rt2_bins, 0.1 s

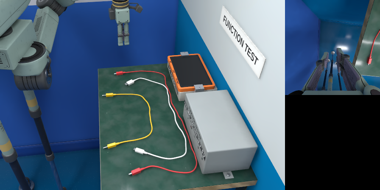R 523 244 64, 0 0 -100, 34 -94 0, 23. Base. Camera 717 -809 685, -8 75 -66, 99 10 0

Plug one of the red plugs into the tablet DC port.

0 128 128 128 128 128 128 206 128 125 128
